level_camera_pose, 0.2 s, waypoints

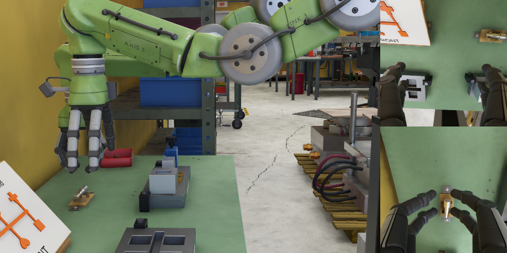R -259 280 1028, 0 100 1, 100 0 -5, 23, tips 18 -19 146, 18 20 147, -18 19 146, -18 -20 146. L -185 201 821, 0 100 0, 3 0 100, 126, tips 18 74 147, 18 -74 147, -18 -74 147, -18 74 147. Base. Camera 353, 0 18 98, 100 2 0
R435570507500600501600500495023t500500500i500500500m500500500r500500500 L454550455500600500503500600126t500500500i500500500m500500500r500500500 B500500500

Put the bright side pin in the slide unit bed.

R435573504500600500600500494023
